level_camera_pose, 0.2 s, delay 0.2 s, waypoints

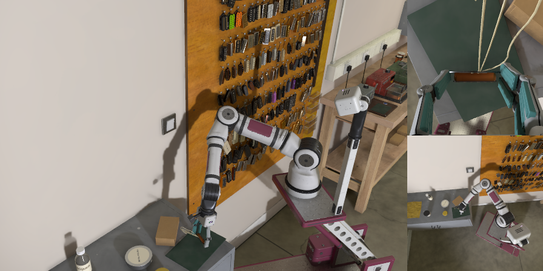R 4 1332 1282, -15 98 -9, -50 0 87, 78. Camera 1381, 1 53 85, 100 -1 0
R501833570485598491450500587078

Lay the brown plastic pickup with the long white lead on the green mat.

R501834571484598490450500587069
